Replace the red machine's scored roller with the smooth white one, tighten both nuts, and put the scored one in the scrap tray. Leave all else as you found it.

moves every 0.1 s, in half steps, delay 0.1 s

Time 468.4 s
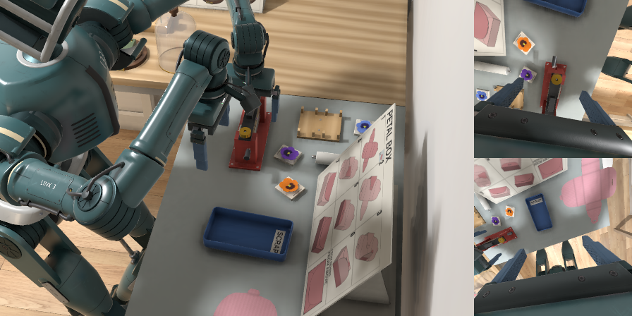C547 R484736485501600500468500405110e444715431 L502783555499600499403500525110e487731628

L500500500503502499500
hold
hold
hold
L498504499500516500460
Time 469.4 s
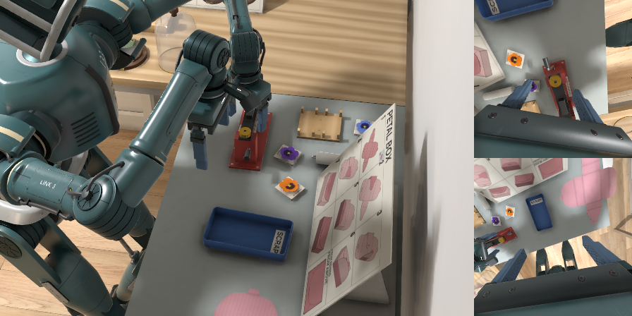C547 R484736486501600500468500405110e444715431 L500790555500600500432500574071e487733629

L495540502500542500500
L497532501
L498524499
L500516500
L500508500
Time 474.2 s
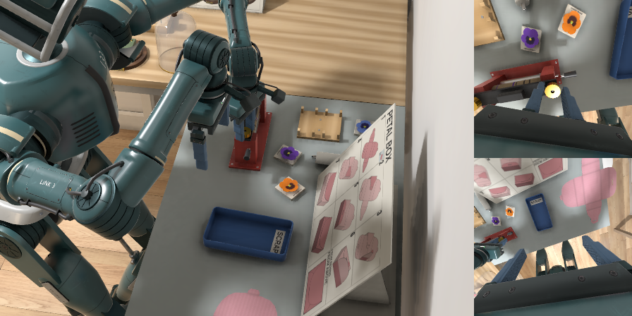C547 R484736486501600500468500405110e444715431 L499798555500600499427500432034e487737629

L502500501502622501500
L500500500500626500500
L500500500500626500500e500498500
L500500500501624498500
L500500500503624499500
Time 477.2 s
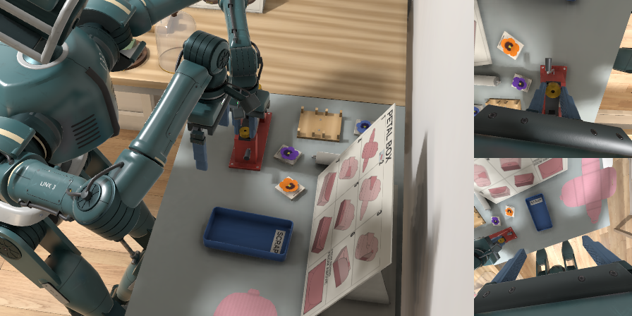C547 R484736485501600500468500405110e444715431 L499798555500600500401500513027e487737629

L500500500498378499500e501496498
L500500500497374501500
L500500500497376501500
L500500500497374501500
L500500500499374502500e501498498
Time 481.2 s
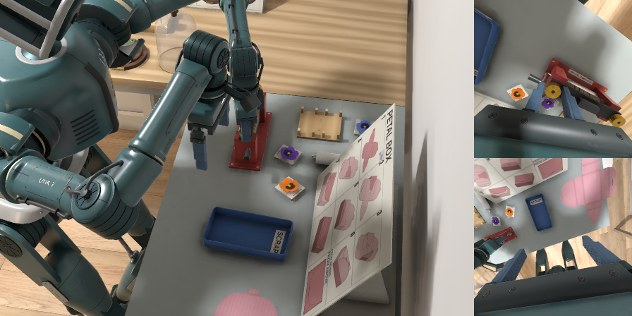C547 R484736486501600500468500405110e443713430 L499798555500600500511500599034e487737629

L500500500503624499500
L500500500502624501500
L500502500502616501490e500496500
L500500500500574500500
L500500500500522500500
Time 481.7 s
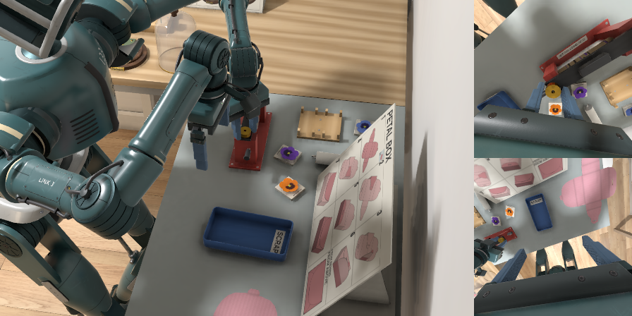C547 R484736486501600500468500405110e443713430 L499799555500600500592500539028e487736629

L500498500498456499500
L500498500498406499500
L500498500498380499500
L500498500499376502500e500496500
L500498500499376502500
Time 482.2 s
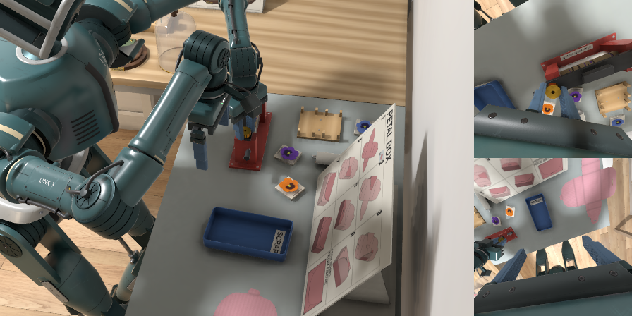C547 R484736486501600500468500405110e443713430 L499799555500600500553500585027e487736629

L500498500500376500500
L500498500498378499500
L500498500498376499500e499500502
L500498500498376499500
Re500498500 L500498500499374502500e501494498
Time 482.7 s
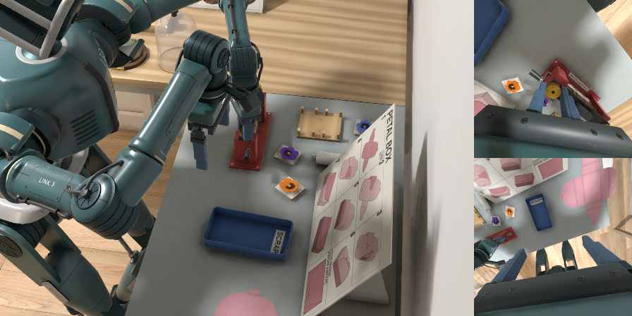C547 R484736486501600500468500405110e443713430 L499799555500600500448500586027e487737629

L500498500499376502500
L500498500498376499500
L500498500498374499500
Re499500502 L500498500498376499500e500498500
L500498500499378502500
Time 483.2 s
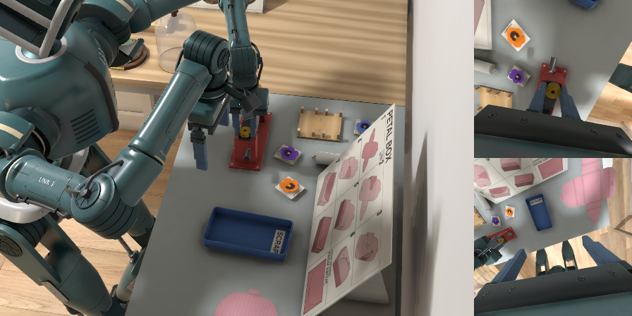C547 R484736486501600500468500405110e443713430 L499798555500600500400500491027e487737629

L501498498499378502500
L501498498498376499500e500498500
L500498500498376499500
L500498500498376499500
L500498500499376502500e499502502
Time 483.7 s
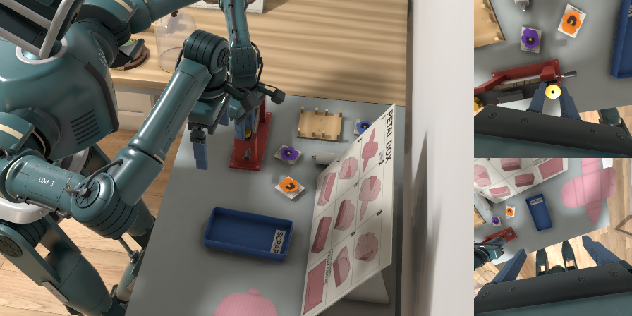C547 R484736486501600500468500405110e443713430 L499798555500600500463500407027e487737629

L500498500500376500500
L500498500498374499500e500498500
Re504508501 L498500499498374499500
L498500499497378501500
L498500499497376501500e502500501
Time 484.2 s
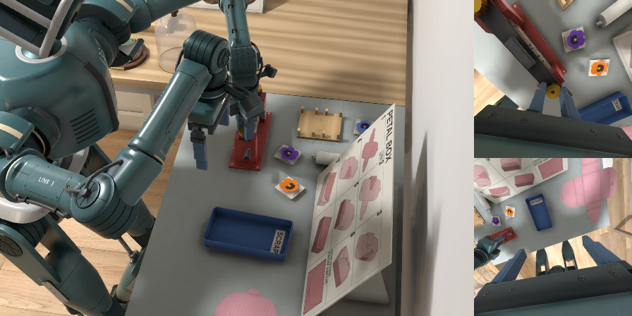C547 R484736486501600500468500405110e444714430 L499798555500600500567500426026e487738629

L499500497497384501500
L499500497500426500500
L499500497500470500500
hold
hold
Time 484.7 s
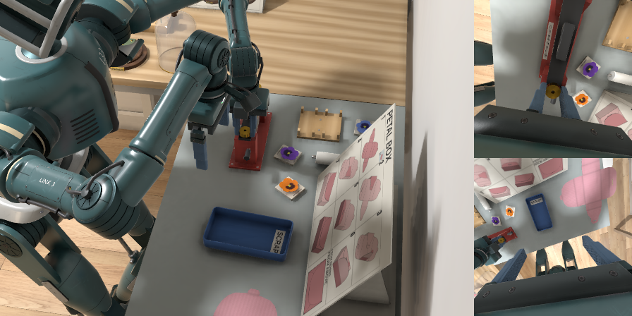C547 R484736486501600500468500405110e444714430 L499798555500600500599500483026e487738629

L500500500500500500500
hold
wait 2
L499500497498550499508
L499500497500600500500
L499500497500624500500
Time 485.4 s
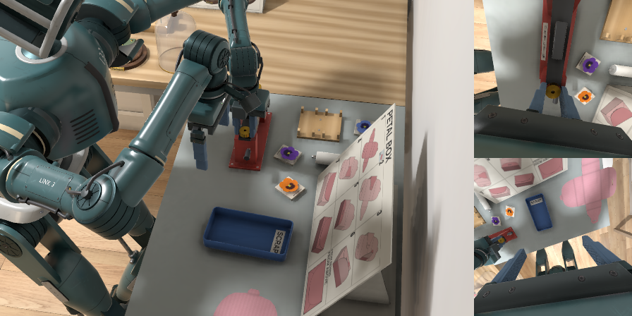C547 R484736486501600500468500405110e444714430 L499798555500600500588500452035e487738629

L500500500502624501500e502494501
L499500502500626500500
L500498500500626500500
L500500500502624501500
L500500500503624499500e503498499
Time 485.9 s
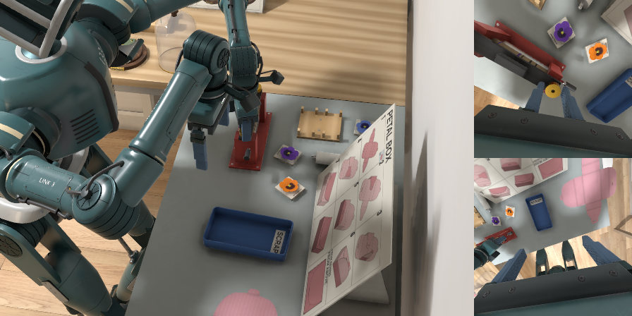C547 R484736486501600500468500405110e444714430 L499798555500600500495500400034e487738629

L500500500501622498500
L500500500500622500500
L500500500502626501500e502496501
L500500500503624499500
L500500500501622498500
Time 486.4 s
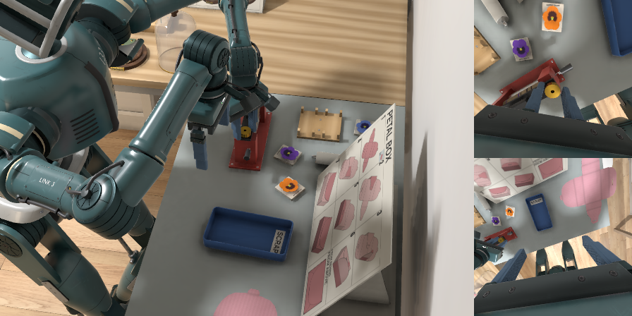C547 R484736486501600500468500405110e444713430 L499798555500600500409500459034e487737629

L500500500502624501500
L502500501502624501500e502496501
L500500500500626500500
L500500500500624500500
Re499500502 L500500500501624498500e500496500
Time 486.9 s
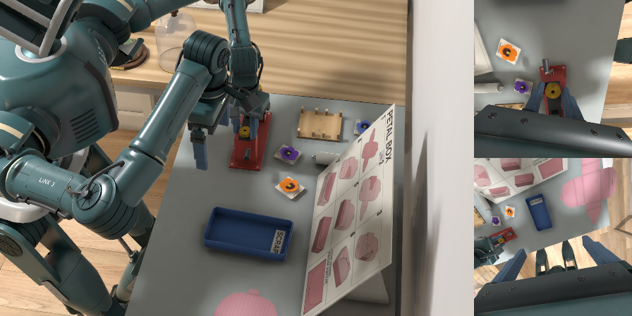C547 R484736486501600500468500405110e444713430 L499798555500600500423500564034e487737629

L500500500501622498500
L500500500503624499500
L500500500502624501500
L500500500500624500500e499498502
L500500500500624500500
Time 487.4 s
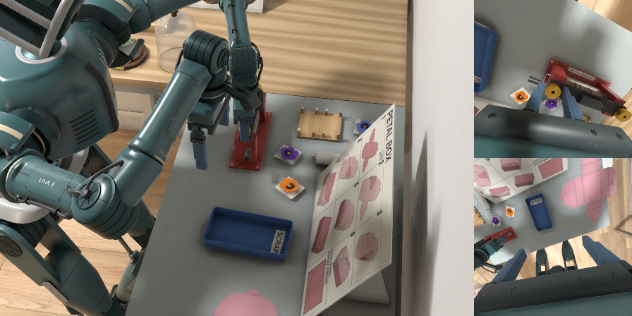C547 R484736486501600500468500405110e444713430 L499798555500600500523500597034e487737629

L500500500501624498500
Re499500502 L500500500503624499500e501496498
L500500500502614501489
L500500500500574500500
L500500500500522500500
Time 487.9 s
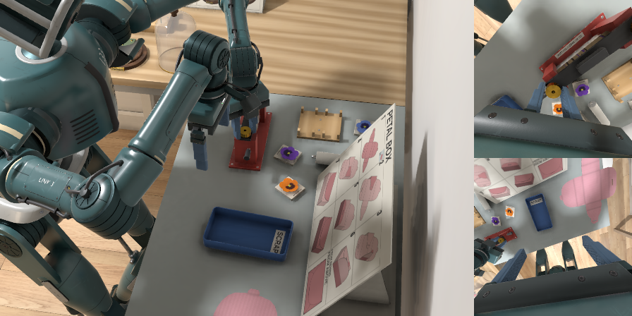C547 R484736486501600500468500405110e443713430 L499798555500600500593500537027e487736629

L500500500500458500500
L500500500499406502500e499498502
L500500500498380499500
L500500500498376499500
L500500500498376499500e499502502
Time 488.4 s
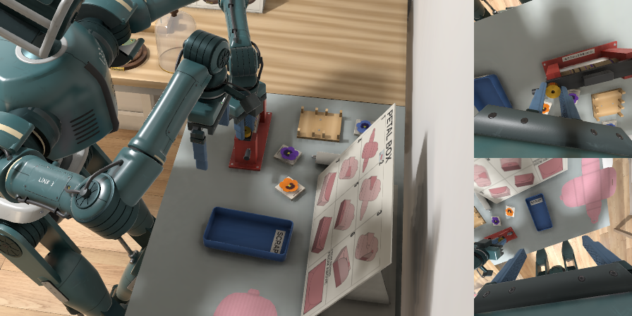C547 R484736486501600500468500405110e443713430 L499798555500600500544500590026e487737629

L500500500499374502500
L500500500499376502500
Re499500502 L500500500498376499500e500498500
Re502508501 L500500500498378499500
L500498500500376500500
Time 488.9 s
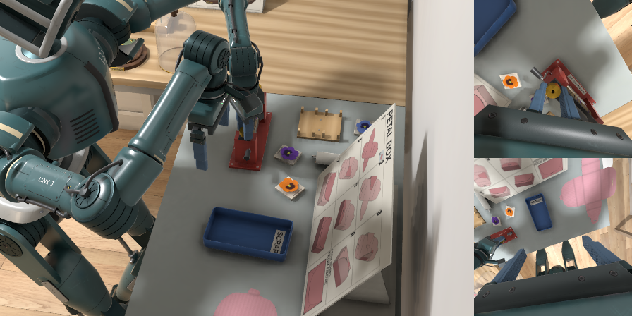C547 R484736485501600500468500405110e443713430 L499798555500600500439500579026e487736629

L500498500499376502500
L500498500498374499500
L500498500498376499500e501500503
L500498500498376499500
L498498499497376501500e502496501
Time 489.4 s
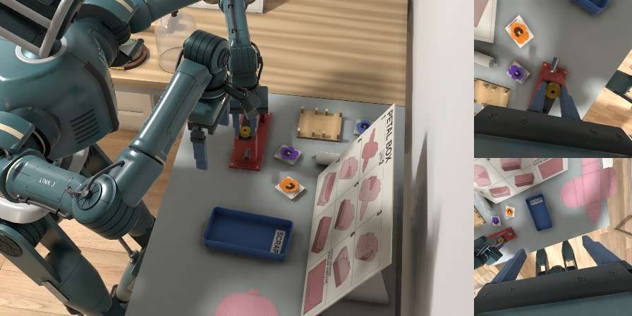C547 R484736486501600500468500405110e444713430 L499798555500600500402500481026e487737629

L498498499497376501500
L498498499499376502500
L500500500499376502500e502500501
L500500500498374499500
L500498500498374499500
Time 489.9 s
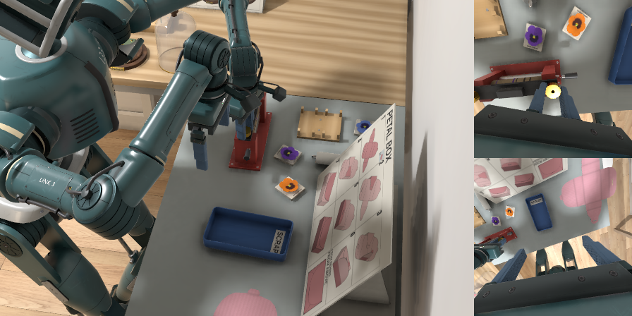C547 R484736486501600500468500405110e444714430 L499798555500600500474500403026e487737629

L498498499497376501500e501502498
L498498499497376501500
L498498499497376501500
L498498499497376501500e500498500
L498498499498374499500
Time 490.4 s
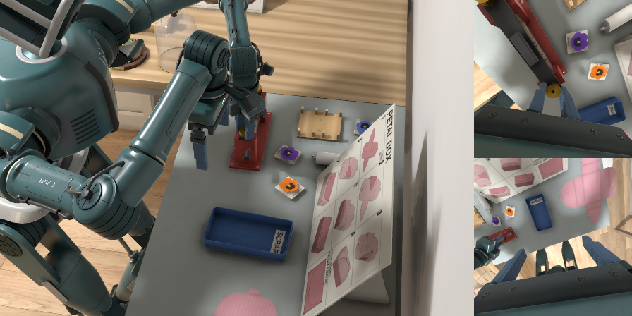C547 R484736486501600500468500405110e444714430 L499798555500600500574500433026e487738629

L500498500498384499500
L500500500500426500500
L498500499500470500500
hold
hold
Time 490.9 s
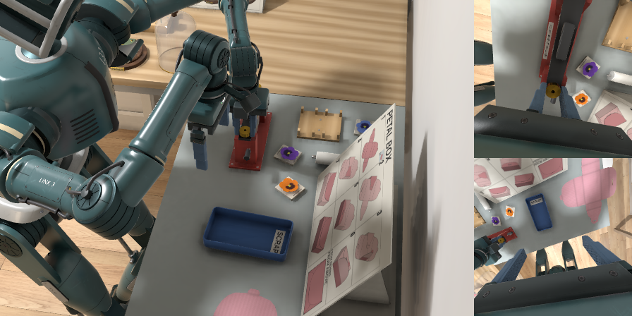C547 R484736486501600500468500405110e444714430 L499798555500600500599500483026e487738629

L498500499500550500508e501494503
L500500500500600500500
L500500500500622500500
L500500500502624501500
L500500500502624501500e503496499
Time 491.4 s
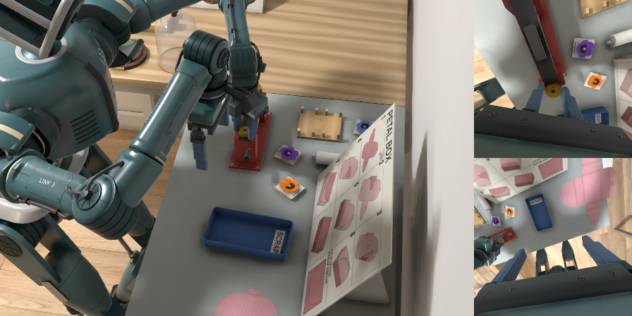C547 R484736486501600500468500405110e444714430 L499798555500600500558500419034e487738629

L500500500500624500500
L500500500500624500500
L500500500503624499500
L500500500503624499500e503494497
L500500500500624500500
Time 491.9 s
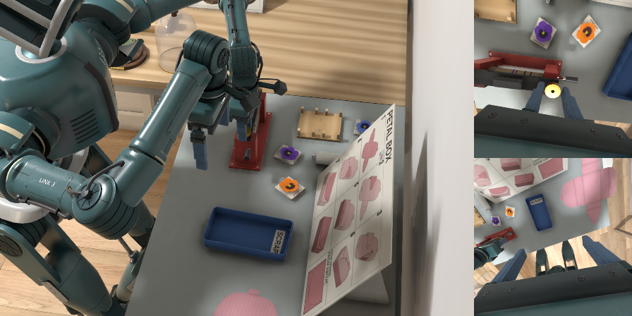C547 R484736486501600500468500405110e444714430 L499798555500600500454500411034e487737629

L500500500500626500500
L500500500502626501500
L500500500503622499500e503496497
L500500500501624498500
L500500500500626500500
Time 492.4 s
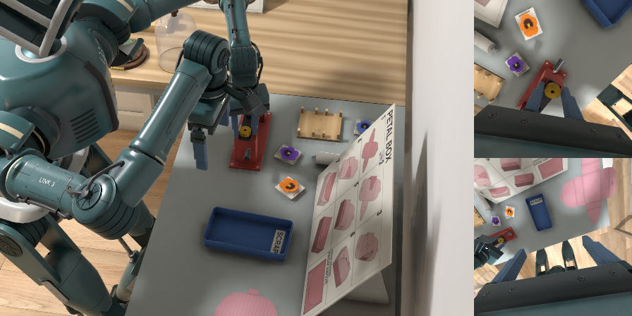C547 R484736486501600500468500405110e444713430 L499798555500600500400500502034e487737629

L500500500502624501500
Re499500502 L500500500503624499500e501494498
L500500500501624498500
L500498500500624500500
L502500501502624501500
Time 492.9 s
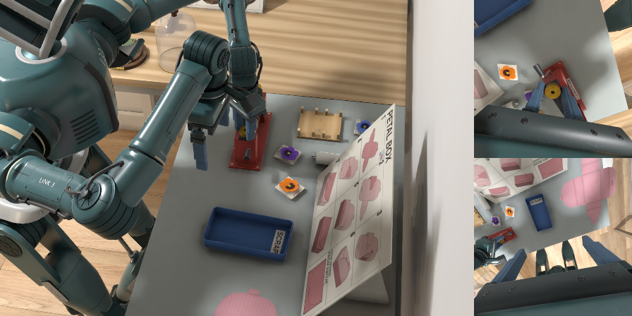C547 R484736486501600500468500405110e444713430 L499798555500600500457500590034e487737629

L502500501502624501500e501496498
L500500500500624500500
L500498500500624500500
L500500500501624498500
L500500500501622498500e499496502
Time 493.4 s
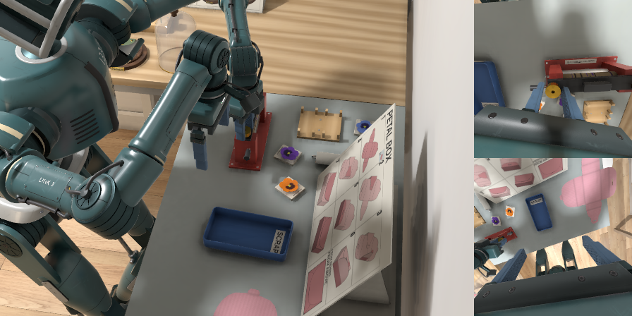C547 R484736486501600500468500405110e444713430 L499798555500600500562500579034e487737629

L500500500500616500488
L500500500500574500500
L500502500500522500500
L500502500500456500500
Re499500502 L500502500500406500500e501498498
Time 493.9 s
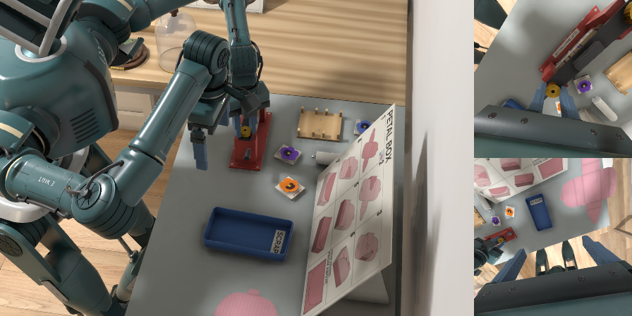C547 R484736486501600500468500405110e444713430 L499798555500600500589500545027e487736629

L500502500500378500500
L500502500499374502500
L500500500497374501500e499500497
L500500500498374499500
L500500500498376499500
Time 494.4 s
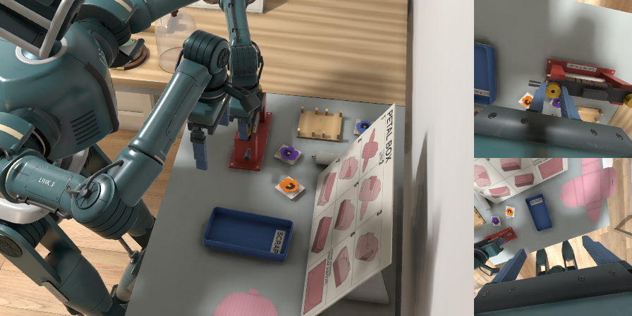C547 R484736486501600500468500405110e443714430 L499798555500600500502500600027e487736629

L498500499498374499500e500500500
L498500499498378499500
L500500500497378501500
L500500500497374501500e499502502
L500500500499376502500
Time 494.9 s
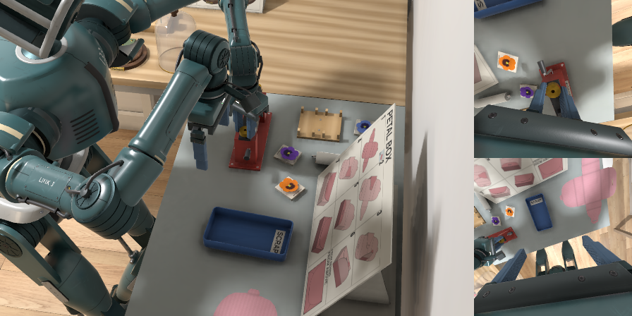C547 R484736486501600500468500405110e443713430 L499798555500600499411500545027e487737629

L500500500500376500500
L500500500500376500500e503500499
L500500500497376501500
L500500500497376501500e500498500
L498500499498378499500
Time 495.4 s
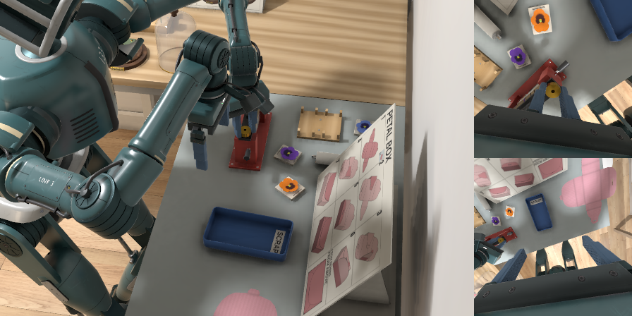C547 R484736486501600500468500405110e443713430 L499797555500600500419500441027e487737629

L498500499500376500500
L498500499497376501500e501500498
L498500499497376501500
L500500500497376501500
L500500500497376501500e500500500
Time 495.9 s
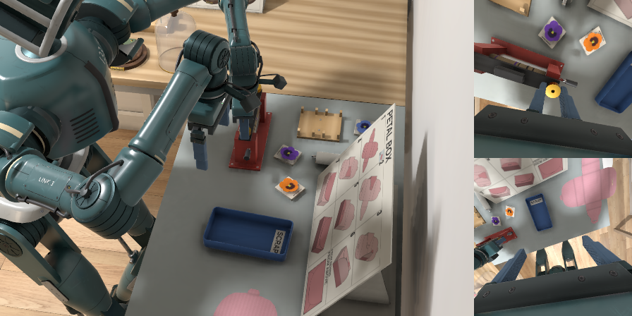C547 R484736486501600500468500405110e443713430 L499797555500600500517500402026e487737629

L500500500497376501500
L500500500498376499500
L500500500500378500500e503500499
L500500500500384500500
L500496500500426500500
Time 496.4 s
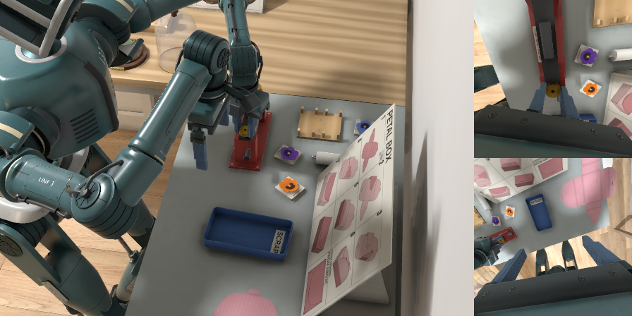C547 R484736486501600500468500405110e443713430 L499797555500600500595500469026e487737629

L500494500500468500500
L500494500
hold
hold
hold
L500494500
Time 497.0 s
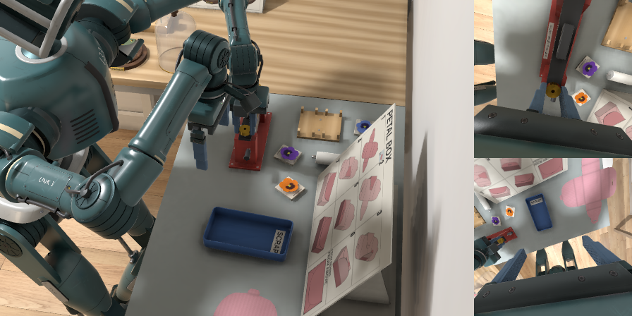C547 R484736486501600500468500405110e443713430 L499797555500600500598500482026e487737629

L500490500
L500484500
L498480499500504500500
L489476496500522500500
L477478493500546500500
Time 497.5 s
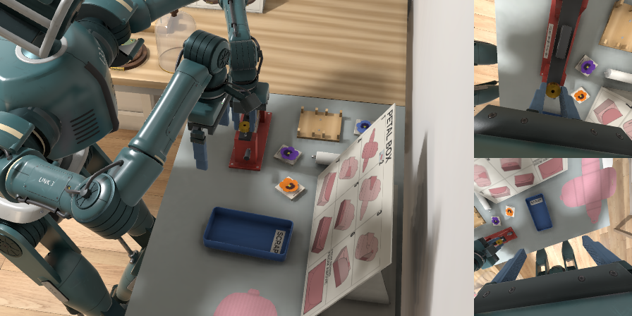C547 R484736486501600500468500405110e443713430 L498792555500600500597500476026e487736629

L463482490500576500500e503486493
L451490487500600500500
L446502485500612500500
L444518485502616501500
L446544485502614501500
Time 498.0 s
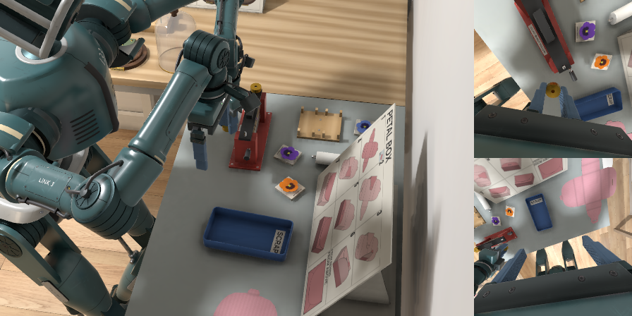C547 R484736486501600500468500405110e443713430 L486791552500600500546500411026e488735627

Re500498500 L449568487500608500500e512528479
L459592489499586502500e511538478
L469606492500564500500e509548478
L482598495500534500500e505546487
L493576497498514499500
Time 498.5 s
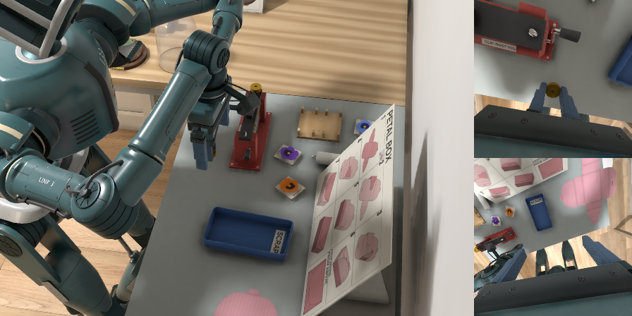C547 R484736486501600500468500405110e443713430 L477814549500600500479500402026e491746621

L498550499
L498530499
L500518500
L502512501
L500506500
